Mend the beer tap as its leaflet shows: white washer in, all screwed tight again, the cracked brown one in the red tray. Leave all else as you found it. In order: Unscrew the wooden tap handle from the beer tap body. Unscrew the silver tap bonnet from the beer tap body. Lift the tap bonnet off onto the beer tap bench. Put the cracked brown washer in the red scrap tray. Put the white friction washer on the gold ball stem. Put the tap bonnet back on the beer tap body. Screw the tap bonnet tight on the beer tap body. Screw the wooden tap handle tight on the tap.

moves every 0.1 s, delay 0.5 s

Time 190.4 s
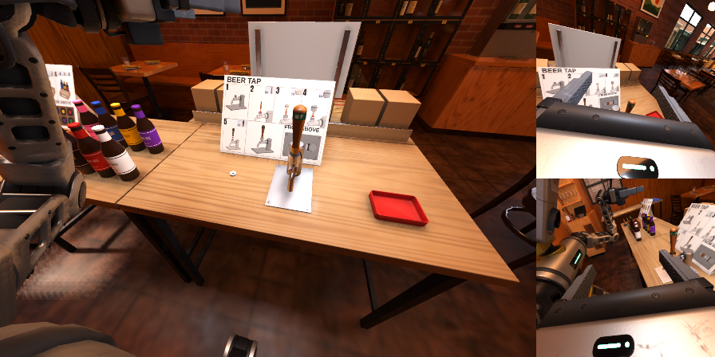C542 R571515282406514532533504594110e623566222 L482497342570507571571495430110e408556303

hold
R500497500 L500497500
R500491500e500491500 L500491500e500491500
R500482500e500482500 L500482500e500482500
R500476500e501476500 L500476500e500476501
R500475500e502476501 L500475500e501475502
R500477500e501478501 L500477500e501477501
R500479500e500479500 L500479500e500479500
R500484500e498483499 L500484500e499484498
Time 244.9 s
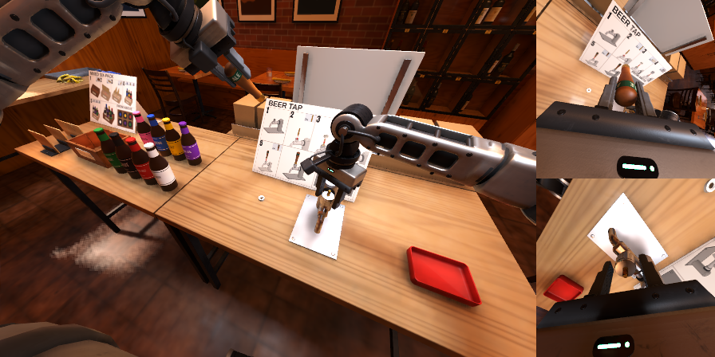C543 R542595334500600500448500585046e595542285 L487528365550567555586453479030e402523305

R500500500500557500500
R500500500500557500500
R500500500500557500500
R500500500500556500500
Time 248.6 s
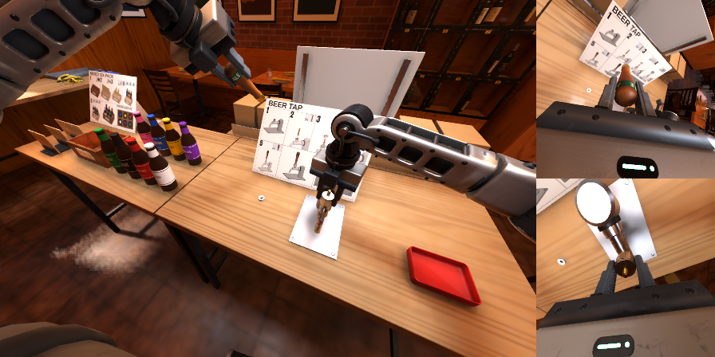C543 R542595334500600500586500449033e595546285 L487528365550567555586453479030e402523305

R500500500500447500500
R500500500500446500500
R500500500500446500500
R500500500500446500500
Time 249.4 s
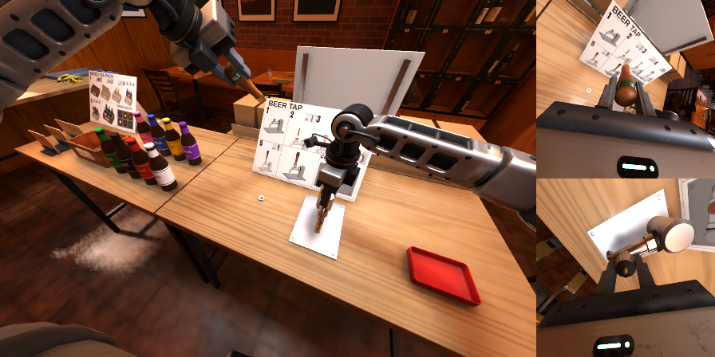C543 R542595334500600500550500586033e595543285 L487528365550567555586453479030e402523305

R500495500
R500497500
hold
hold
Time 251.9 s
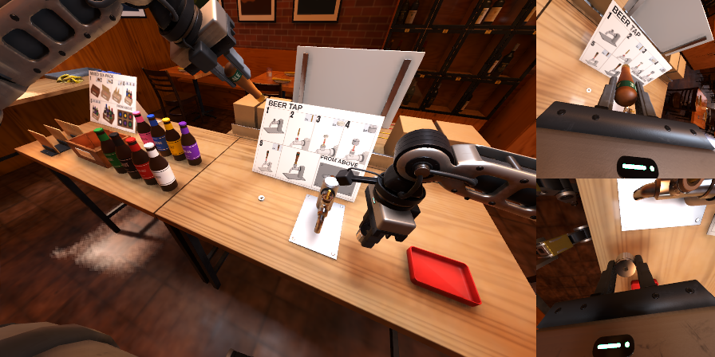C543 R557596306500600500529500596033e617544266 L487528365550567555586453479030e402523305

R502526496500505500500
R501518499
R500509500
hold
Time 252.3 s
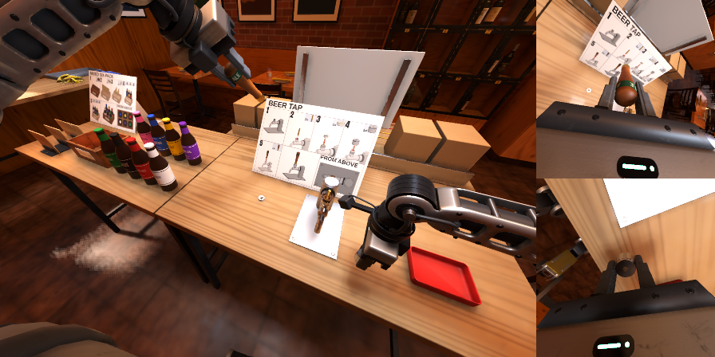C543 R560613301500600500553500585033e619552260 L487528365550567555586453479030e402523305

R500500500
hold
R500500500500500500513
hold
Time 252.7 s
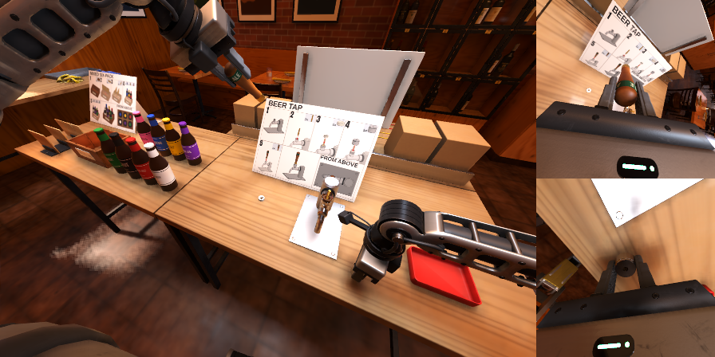C543 R561625300500600500560500580033e618557258 L487528365550567555586453479030e402523305

hold
hold
R500498500
R500488500
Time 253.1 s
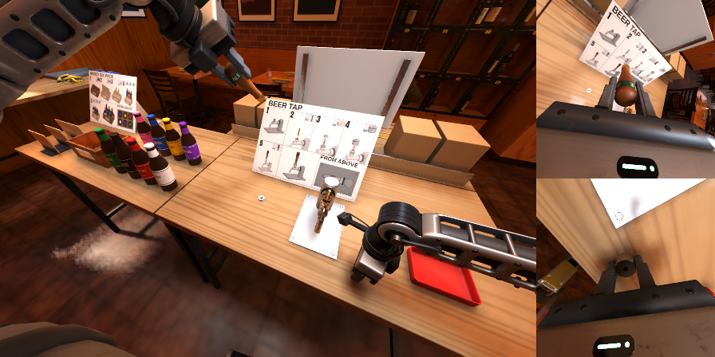C543 R560626300500600500560500580038e618558258 L487528365550567555586453479030e402523305

R500476500501501501500
R499465501505503504500
R498458502509506508500
R498455504512508510500
R497456505512508511500
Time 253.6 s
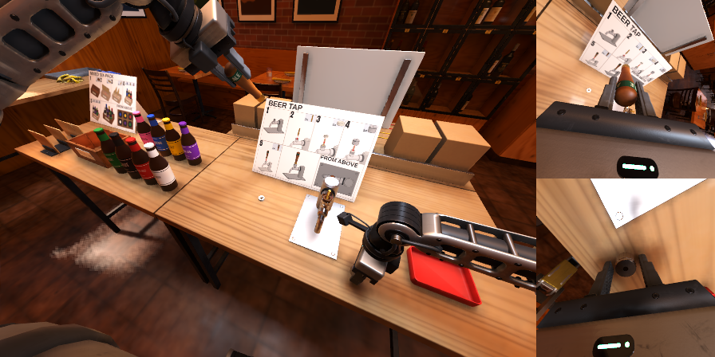C543 R560625300500600500560500580046e618557258 L487528365550567555586453479030e402523305

R494459509513508512500
R492464514513508512500
R489469521513508511500e504491495
R486474527513508511500
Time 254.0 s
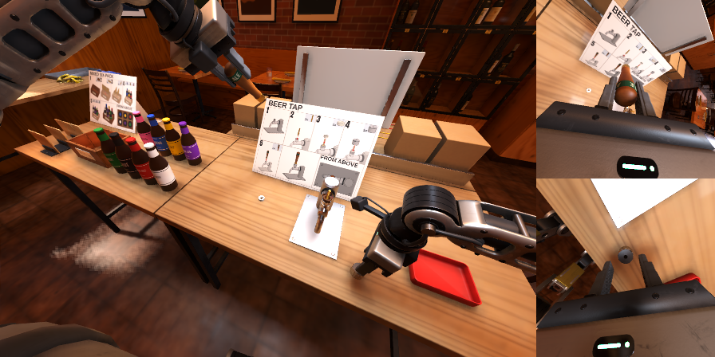C543 R560609300492599509565498576046e622552254 L487528365550567555586453479030e402523305

R482480533513508512500
R480484538513508512500
R479490541513507511500
R479495542512507510500
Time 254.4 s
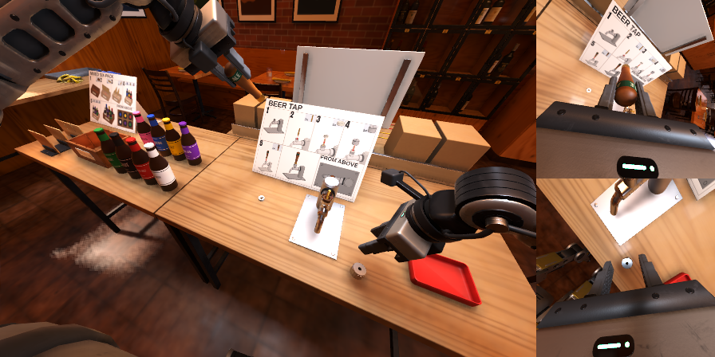C543 R557593305478593530575496567046e627547246 L487528365550567555586453479030e402523305

R482506535508505507500
R486516527505503504500
R490520518
R493518512
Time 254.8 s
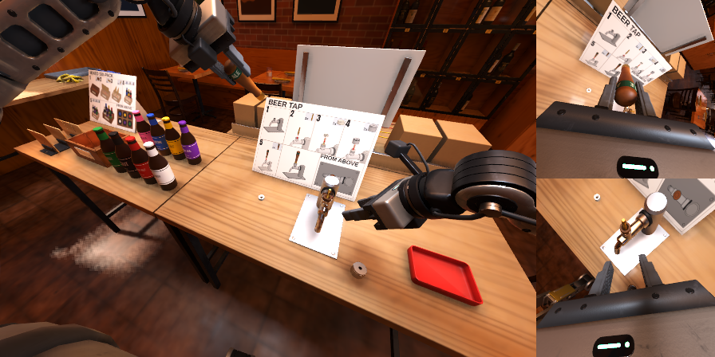C542 R547583315469581550583498555046e622546244 L486527361551567554585453478030e400522303

R496511506
R499505503
hold
hold
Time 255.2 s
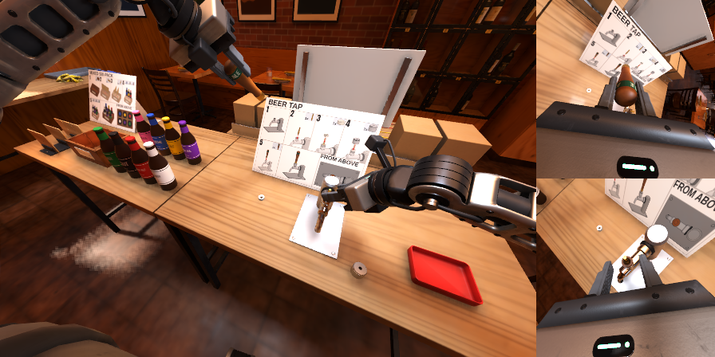C542 R540586329465572560587500550046e617552252 L486527361551567554585453478030e400522303

hold
R500500499500500500460
R500500499500500500460
R500500500500500500460
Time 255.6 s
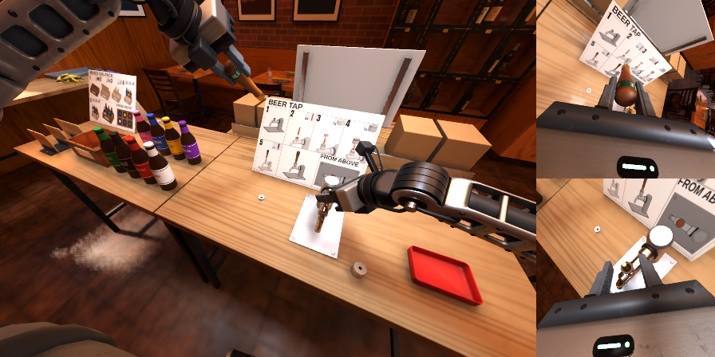C542 R539590332466572560587500550046e615555254 L486527361551567554585453478030e400522303

R500500500500500500490
R500494500500500500490
R500484500500500500490
R501473500
R504466498500501500500e504481502
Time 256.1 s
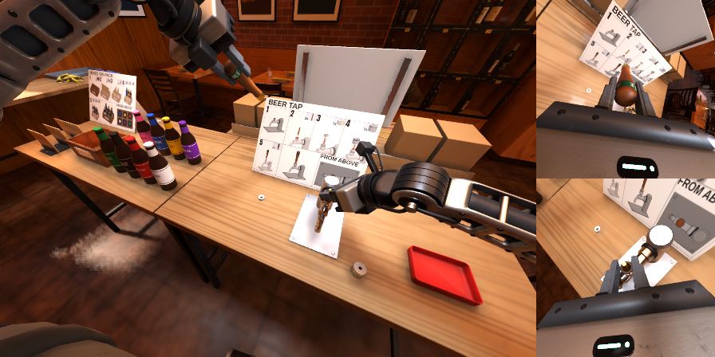C542 R539590331466572560587500550021e615556254 L486527361551567554585453478030e400522303

R515470493499504500500
R532483486498509500500
R544499480498512500500
R548512478498513500500
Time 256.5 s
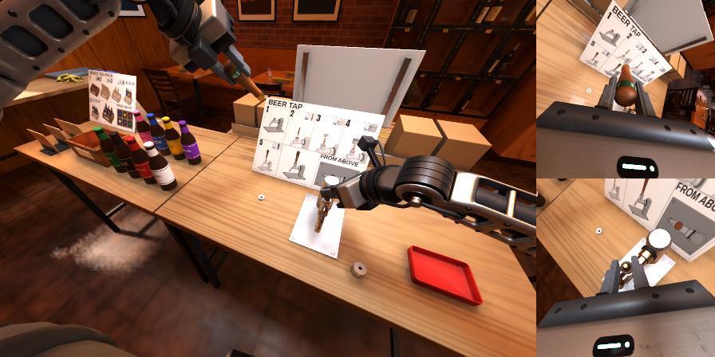C542 R539586331466572560587500550021e615554255 L486527361551567554585453478030e400522303

R547520479498514499500
R545525479498514499500
R544527479498514499500
R544528479498513500500
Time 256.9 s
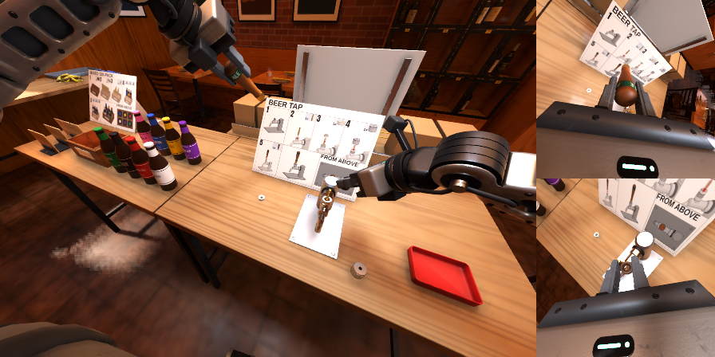C543 R550576332470573562590501543021e622548256 L487527365550567555586453479030e403523305

R545527480498513500500
R545527479498514499500
R544527479498514499500
R544527479498514500500
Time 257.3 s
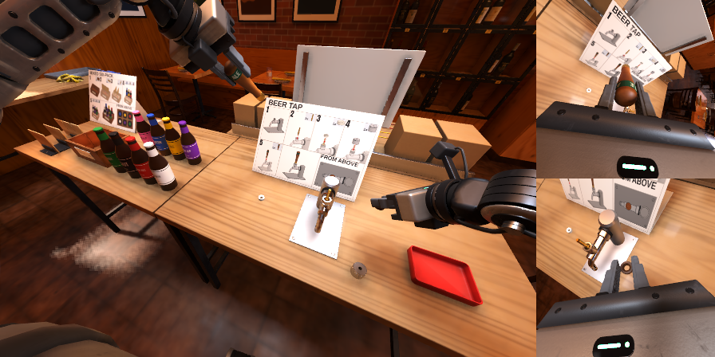C543 R570585323483575564597501524021e629547238 L487527365550567555586453479030e403523305

R543527479498513500500
R542526480498513499500
R535522483498511499500
R526516487499508500500
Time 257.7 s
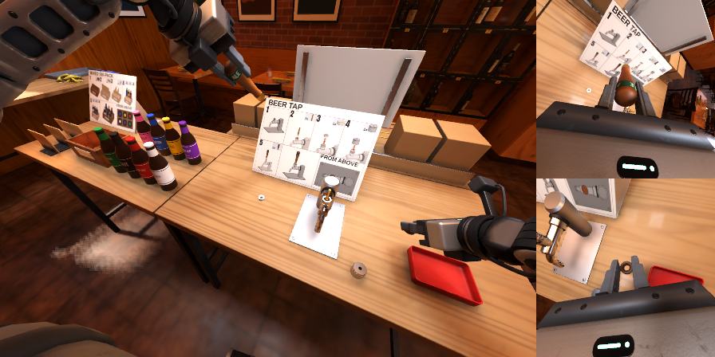C543 R589597314497577564600501504021e631544222 L487527365550567555586453479030e403523305

R516509492499505500500
R507504496
hold
hold
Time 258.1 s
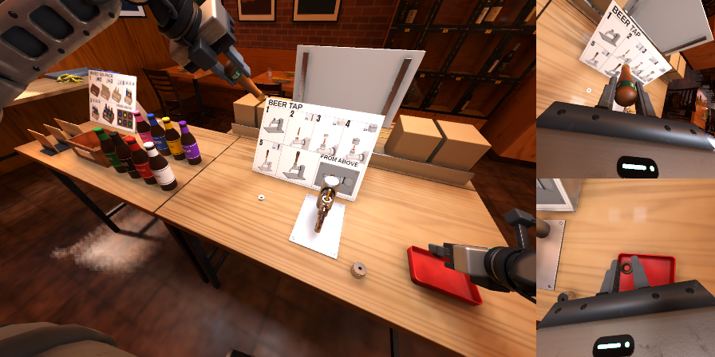C543 R607608306510578561599500485021e631540211 L487527365550567555586453479030e403523305

hold
R500507501
R500514501
R499519500
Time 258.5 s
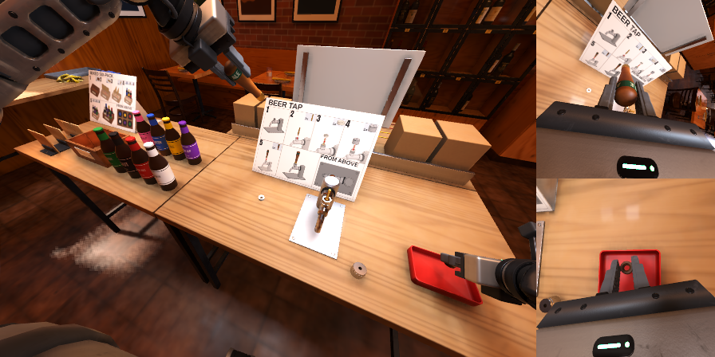C543 R613612303513579560598500479021e631538209 L487527365550567555586453479030e403523305

R499520500
R500518500501500500500
R500515499
R500509499
R499503500
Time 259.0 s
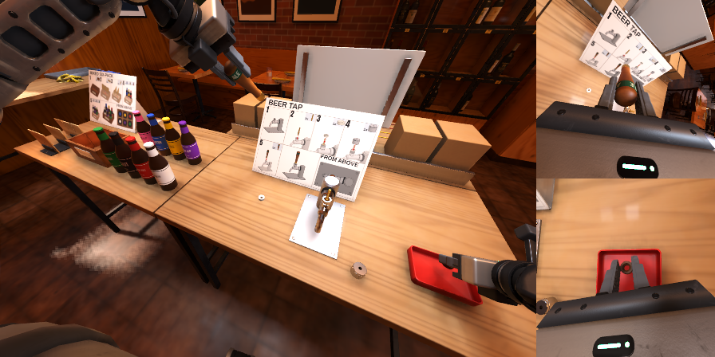C543 R613615303513579560598500479021e631540210 L487527365550567555586453479030e403523305

hold
hold
R500500500500500500521
hold
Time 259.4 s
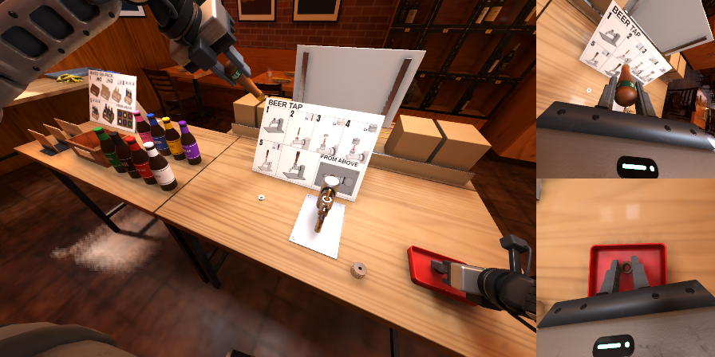C543 R613622303513579560598500479021e631543212 L487527365550567555586453479030e403523305

hold
hold
R500494500
R500483500
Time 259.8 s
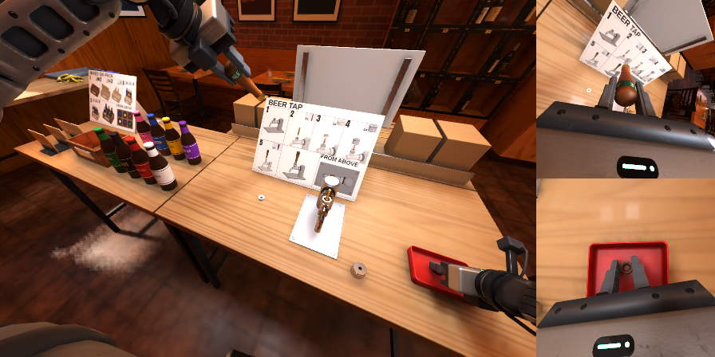C543 R613623303513579560598500479026e631543212 L487527365550567555586453479030e403523305

R497471501
R491463503500499500500
R478464507500497500500
R462474510501495500500
R451483513501493500500e502513524
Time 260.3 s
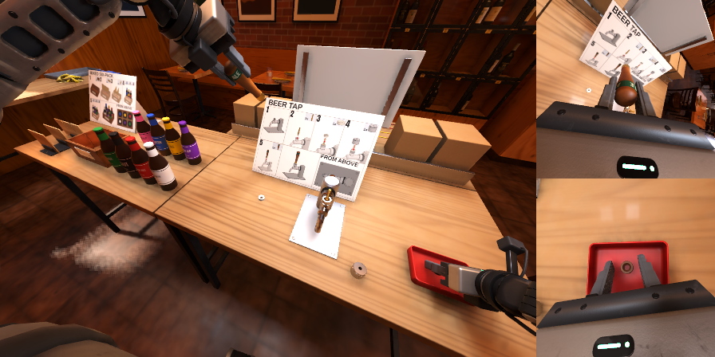C543 R613622303513579560598500479042e631543212 L487527365550567555586453479030e403523305

R448486514501492500500
R447486515501492500500
R447488514501493501500
R447488514501493501500
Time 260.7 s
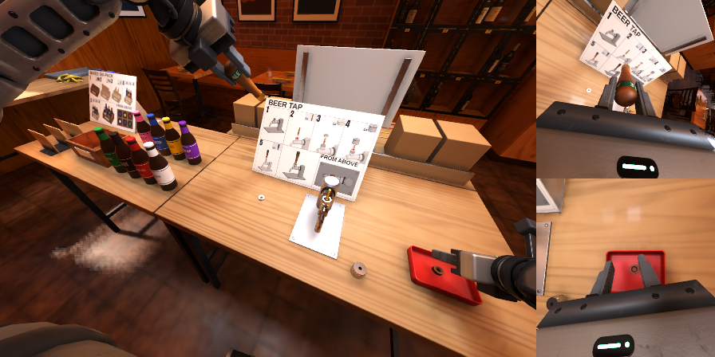C543 R608608304512579561598500481042e631539210 L487527365550567555586453479030e403523305

R447487514501492500500
R447487513502492500500
R447487513502492501500e480515549 L500500500500500499500
R447487514501493501500e476511551
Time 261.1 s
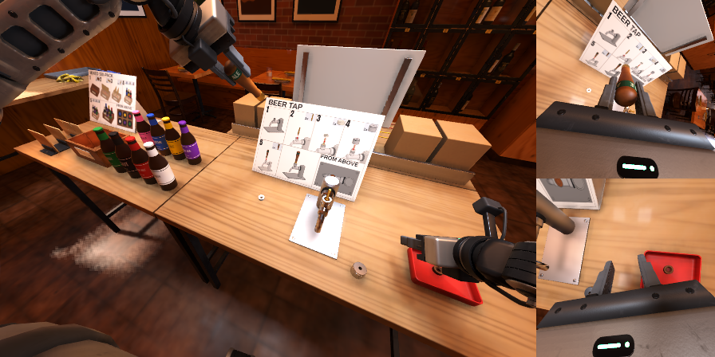C542 R585601304506578563599500490042e628545216 L486527361551567554585453478030e400522303

R447487514501493500500e471509551
R446488513501492500500e468508548
R447488513501492500500e465505545
R448490515501492500500
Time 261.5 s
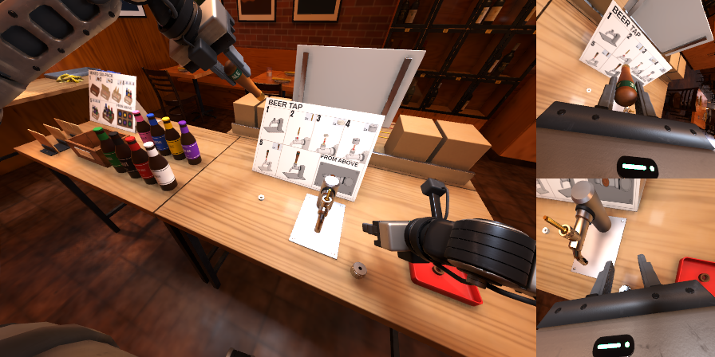C542 R562596310499577564600500501042e623555236 L486527361551567554585453478030e400522303

R449494519501492501500
R452501525502491501500
R457510530502491501500
R464519535501491500500
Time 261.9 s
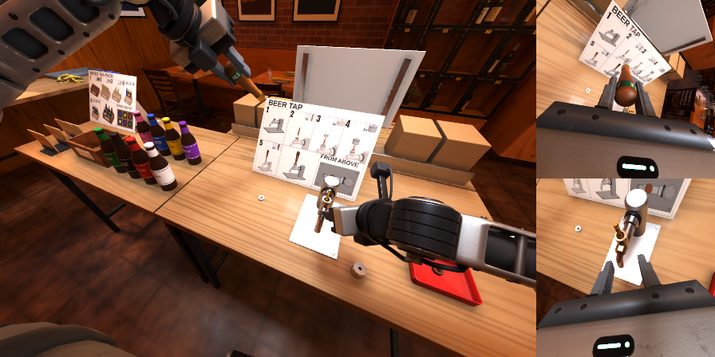C543 R541591321490575565599501514042e614560263 L487528365551567555585452479030e402523305

R471527538501492500500
R476530539502492501500
R479532539502492501500
R481531539502492501500e476504508
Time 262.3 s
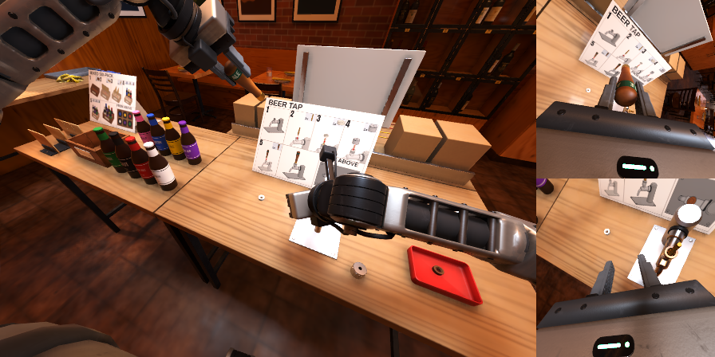C543 R519588329482574564597501526042e598561278 L487527365551567555585452479030e402523305

R481531538501493500500
R484526532501494500500
R489520523501495501500
R495512514501497501500
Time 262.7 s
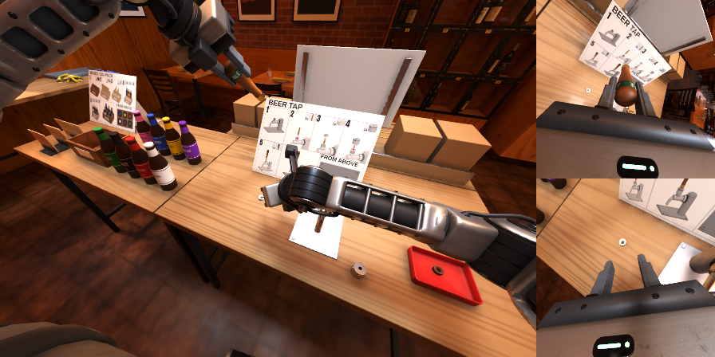C543 R506598344475573563593500537042e586564283 L487527365550567555585452479030e402523305

R499506506
R500502502
hold
hold
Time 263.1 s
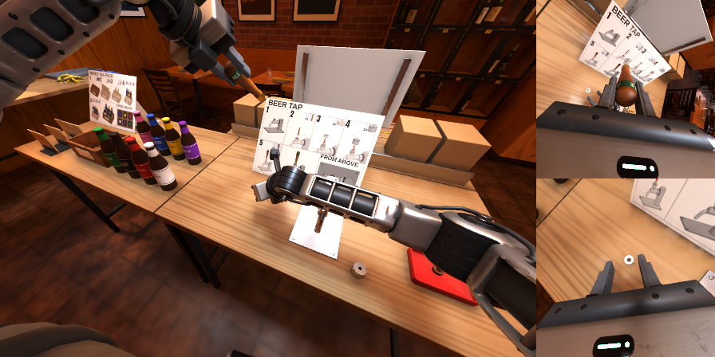C543 R497611360468573561589500546042e575566287 L487528365551567555585452479030e402523305

hold
R500506501
R500513502
R499517503
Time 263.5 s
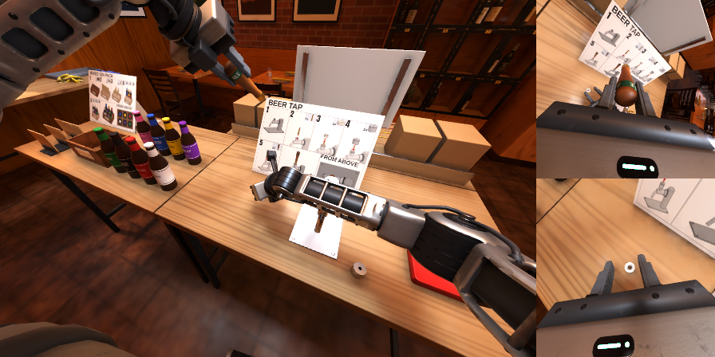C543 R495614363466572561587500549042e571567287 L487528365551567555585452479030e402523305

R499518503
R499516502
R500513502
R500508501
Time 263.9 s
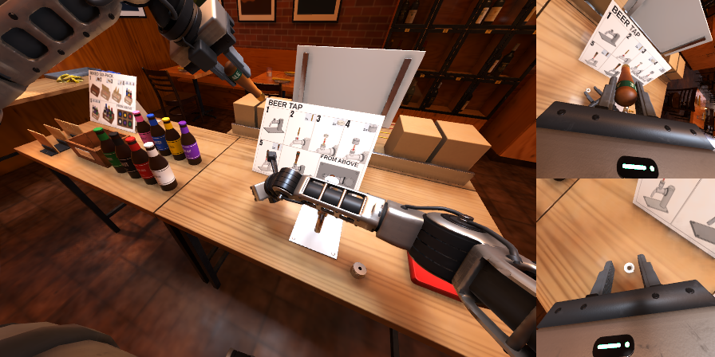C543 R495616364466572561587500549042e571567287 L487528365551567555585452479030e402523305

hold
hold
hold
R500500500500500500460
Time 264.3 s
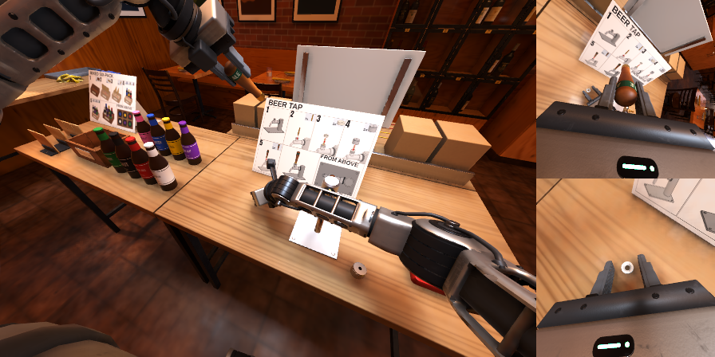C543 R495623365466572561587500549042e568570286 L487528365551567555585452479030e402523305

R500500500500500500460
R500500500500500500460
hold
R500494500
R500483500
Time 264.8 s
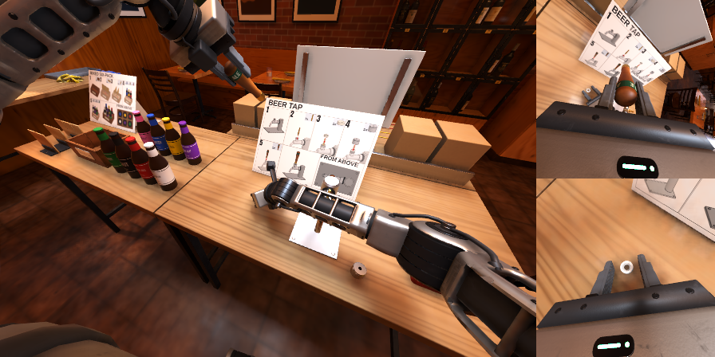C543 R495624365466572561587500549042e567571286 L487528365551567555585452479030e402523305

R501471498
R503463493500501500500
R506460483500502500500
R511463471500504500500e527488499
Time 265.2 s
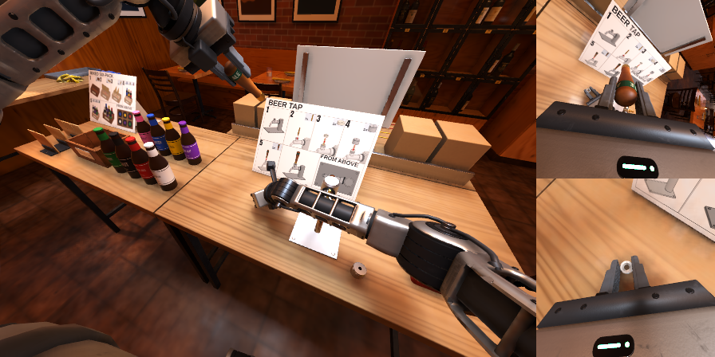C543 R495624365466572561587500549021e567571286 L487528365551567555585452479030e402523305

R515466463500505500500
R516468461500505500500
R520469464499506500500
R528468470499507499500
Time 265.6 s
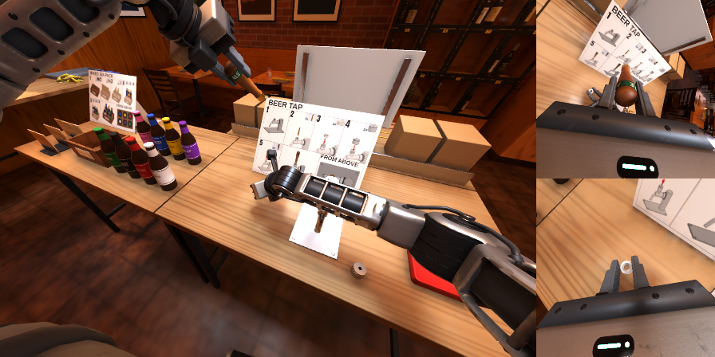C543 R496611363467572561588500548021e571567287 L487528365551567555585452479030e402523305

R536468481500506499500
R543471493500506500500
R546475501499506500500
R547479503499506500500
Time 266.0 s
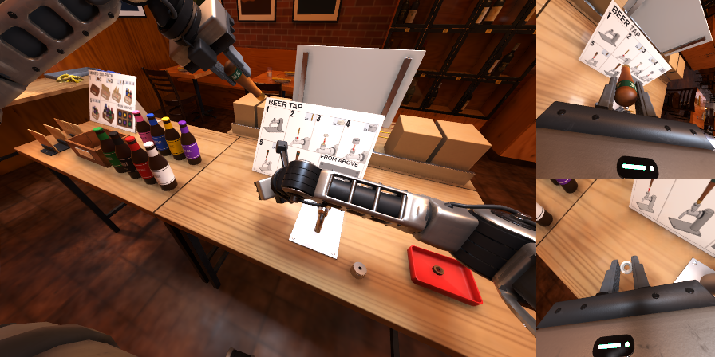C542 R500596344472571564591500540021e581562280 L486527361552567554585452478030e400523302

R545487499500505500500e529487480
R540497491500505500500
R532504486500504500500
R524506486500503500500
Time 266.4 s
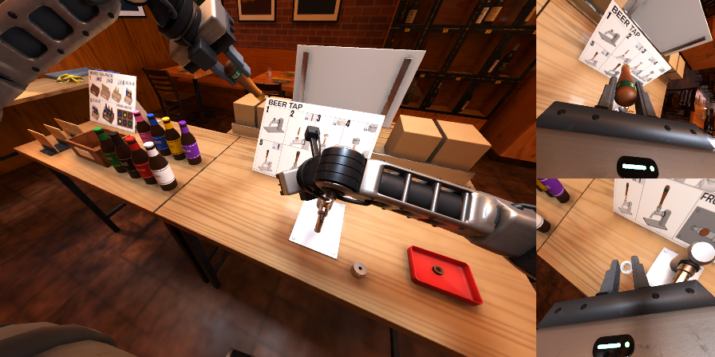C542 R516583337478571566595500532021e593557276 L486527361552566554585452478030e400523302

R515504491500502499500
R507502496
hold
hold
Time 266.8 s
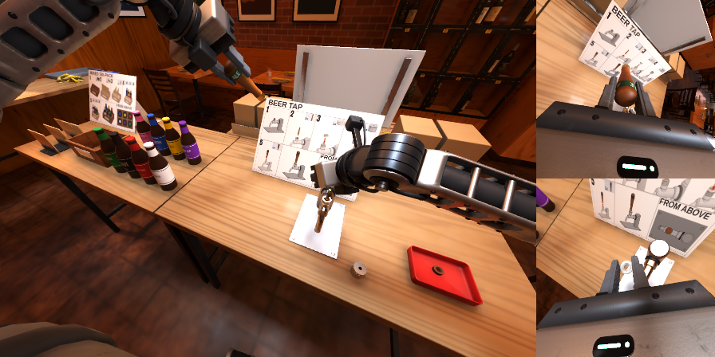C543 R536579339482572567597500526021e608553273 L487527365551567555585452479030e402523305

hold
R499504500
R499508500
R499510500
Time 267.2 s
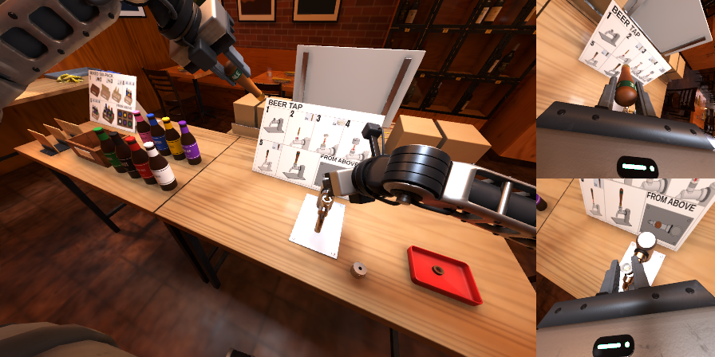C543 R542580336484572568597499524021e614554267 L487527365551567555585452479030e402523305

R500511500
R500513500
R500515500
R500515500
R500514500
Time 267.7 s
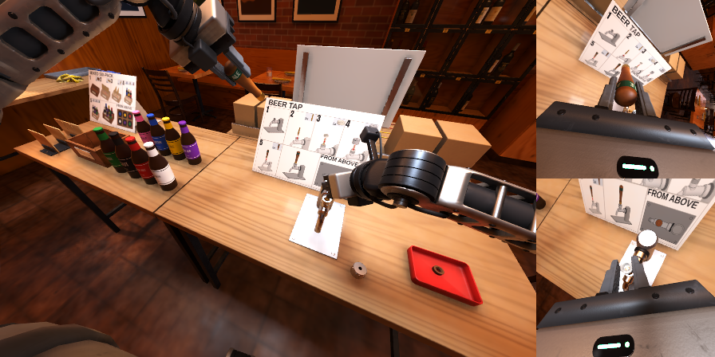C543 R541583336484572568597499524021e614554266 L487527365551567555585452479030e402523305

R500508500
hold
hold
R500501500500500500533
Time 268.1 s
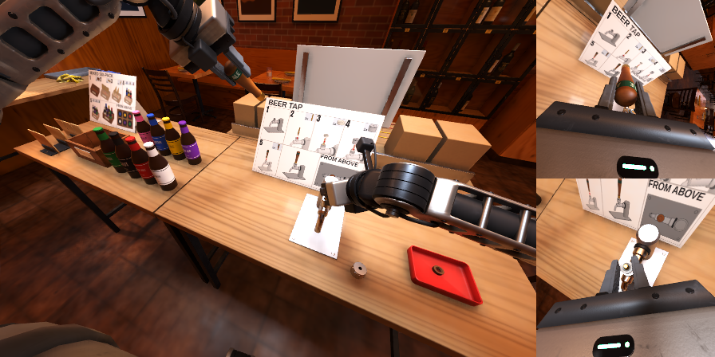C543 R541588336484572568597499524021e613557265 L487527365551567555585452479030e402523305

hold
hold
hold
R501495496
R503486490
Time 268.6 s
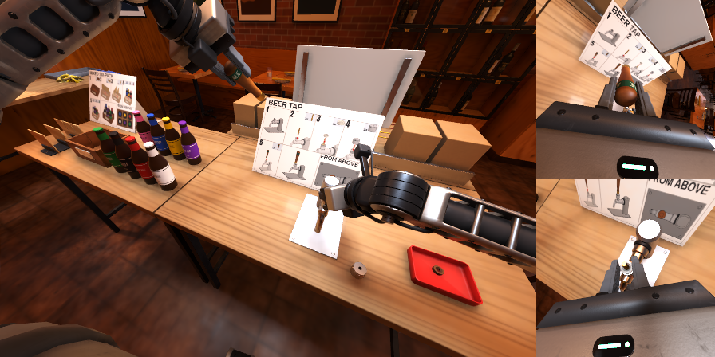C543 R541591336484572568597499524021e613559265 L487527365551567555585452479030e402523305

R506480481498499499500
R510479472495496497500
R513486468493492496500e516480484
R516498468490489494500e516482481
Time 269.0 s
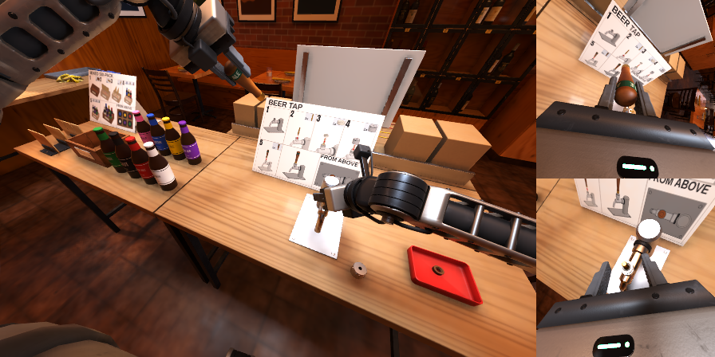C543 R541591336484572568597499524054e613559264 L487527365551567555585452479030e402523305

R517508470488488492500e514485482
R517512472487488492500
R516515474487488492500
R514518476487488492500
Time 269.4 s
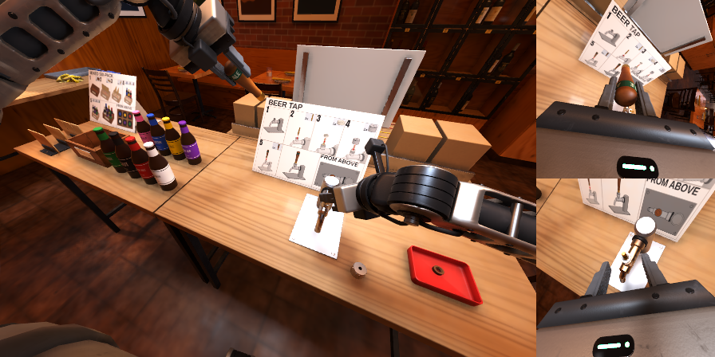C543 R544584329484574565597498526054e617555262 L487527365551567555585452479030e402523305

R512521479487488492500
R510524482487488492500
R509527486488488492500
R507530488488488492500
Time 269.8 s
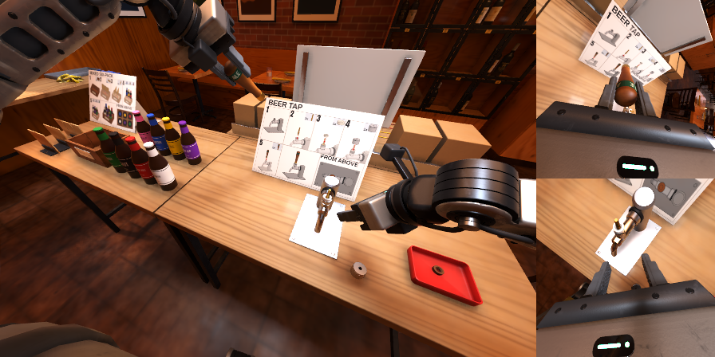C543 R551586316482585550590494542054e623548254 L487527365551567555585452479030e402523305

R505531490488488492500
R505532490488487492500
R505530491489488492500
R505525493490491493500
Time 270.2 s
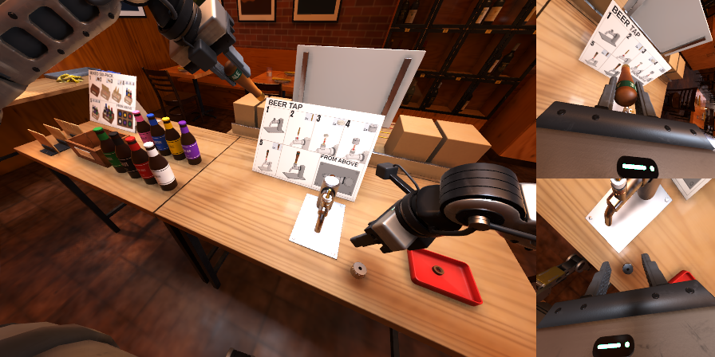C543 R556594307486594530581494559054e625548251 L487527365551567555585452479030e402523305

R504517496493494495500
R501508498497497498500
hold
hold
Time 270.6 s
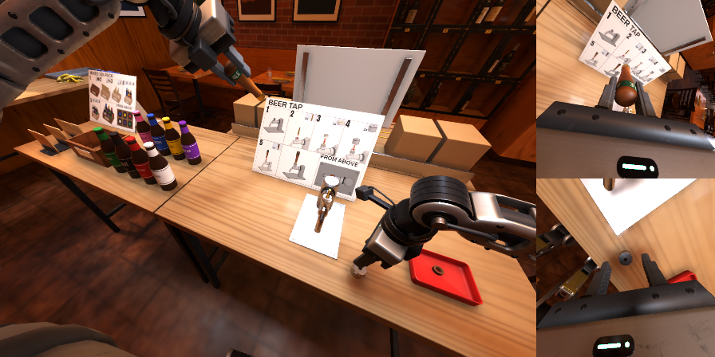C543 R559608302493599511567497574054e622551255 L487527365551567555585452479030e402523305

R500500500
hold
hold
R500506500
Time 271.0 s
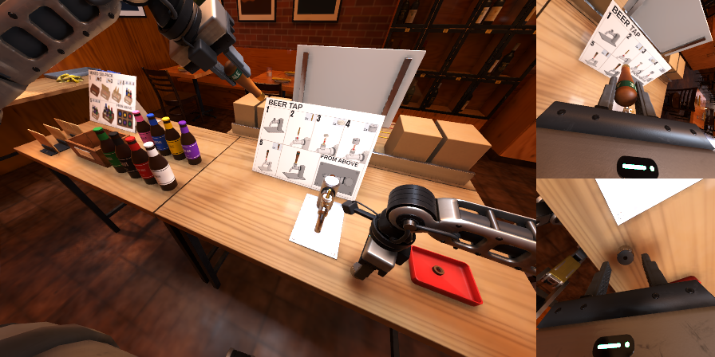C543 R560615300500600500560500580054e619554258 L487527365551567555585452479030e402523305

R500513500
R500517500
R500517500
R500516500
R500513500
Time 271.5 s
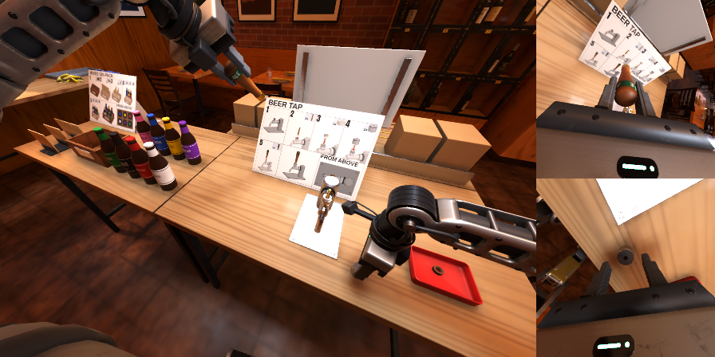C543 R560616300500600500560500580054e619554259 L487527365551567555585452479030e402523305

R500507500
hold
R500500500
hold
